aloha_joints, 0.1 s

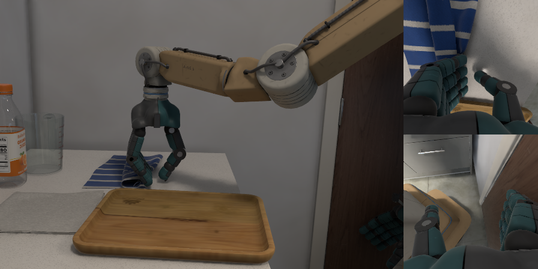R joints -24 8 65 80 -34 -15, 230 -226 621, 51 41 -75, 61 -80 -3, 156, tips 0 -96 181, 43 93 184, 14 93 184, -14 93 184, -43 93 184. L joints 36 32 59 30 -97 45, 585 454 942, 0 -1 -100, -63 -78 0, 15, tips 0 22 180, 43 -19 184, 14 -19 184, -14 -19 184, -43 -19 184. Torso joints 671. Camera -154 1108 1245, 65 -73 -21, -74 -67 3
[0.622, 0.562, 1.025, 0.518, -1.692, 0.785, 0.10, 0.000, 0.022, 0.180, 0.043, -0.019, 0.184, 0.014, -0.019, 0.184, -0.014, -0.019, 0.184, -0.043, -0.019, 0.184, -0.415, 0.136, 1.137, 1.399, -0.599, -0.264, 1.00, 0.000, -0.096, 0.181, 0.043, 0.093, 0.184, 0.014, 0.093, 0.184, -0.014, 0.093, 0.184, -0.043, 0.093, 0.184, 0.671]

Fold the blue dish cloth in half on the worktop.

[0.653, 0.570, 0.959, 0.513, -1.660, 0.757, 0.10, 0.000, 0.023, 0.180, 0.043, -0.018, 0.184, 0.014, -0.018, 0.184, -0.014, -0.018, 0.184, -0.043, -0.018, 0.184, -0.415, 0.136, 1.137, 1.399, -0.599, -0.264, 1.00, 0.000, -0.096, 0.181, 0.043, 0.093, 0.184, 0.014, 0.093, 0.184, -0.014, 0.093, 0.184, -0.043, 0.093, 0.184, 0.671]
